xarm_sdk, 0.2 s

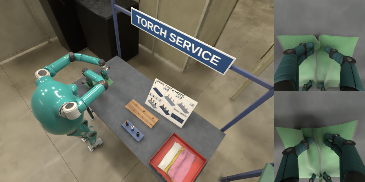R 348 116 868, 0 -1 -100, 2 100 -1, 31, tips 0 -26 146, 12 23 147, -12 22 146. L 530 103 868, -1 0 -100, -2 -100 0, 30, tips 0 24 145, 12 -23 147, -12 -23 146. Base. Camera 0 -933 2166, 41 41 -82, 71 -71 0
right.set_servo_cartesian([348.0, 115.5, 867.6, -179.5, -0.1, 178.8])
right.set_gripper_position(208)
right.move_thumb(0.0, -25.8, 145.7)
right.move_index(11.5, 22.9, 146.6)
right.move_middle(-11.5, 21.5, 146.4)
left.set_servo_cartesian([530.3, 102.6, 867.5, -179.7, 0.4, -1.1])
left.set_gripper_position(202)
left.move_thumb(0.0, 24.2, 145.4)
left.move_index(11.5, -22.8, 146.6)
left.move_middle(-11.5, -23.1, 146.5)
base.move(0.0, 0.0, 0.0)

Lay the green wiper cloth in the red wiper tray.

right.set_servo_cartesian([348.0, 112.6, 866.6, -179.2, -0.1, 178.9])
right.set_gripper_position(234)
right.move_thumb(0.0, -27.6, 145.5)
right.move_index(11.5, 25.9, 146.6)
right.move_middle(-11.5, 25.6, 146.4)
left.set_servo_cartesian([530.6, 102.7, 866.7, -179.8, 0.4, -1.1])
left.set_gripper_position(60)
left.move_thumb(0.0, 9.2, 140.4)
left.move_index(11.5, -11.8, 143.6)
left.move_middle(-11.5, -12.1, 143.5)
